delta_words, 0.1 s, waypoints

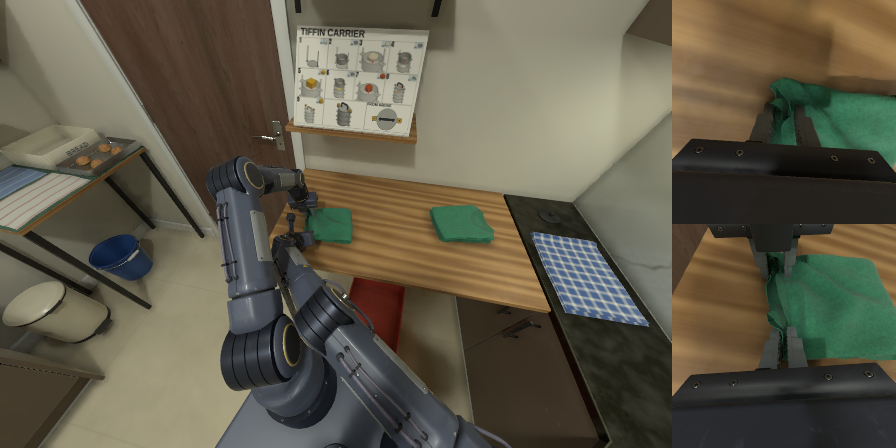R -114 694 554, 20 62 76, 97 -24 -5, 8. L -112 702 673, 18 97 18, 98 -17 -6, 25. Base. Head 29 49. Camera 720, 0 75 66, 100 0 0

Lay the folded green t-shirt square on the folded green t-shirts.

R down 1 tipaway 0 close 1 L right 4 down 2 near 1 tipright 2 close 8 B500500500 E501500
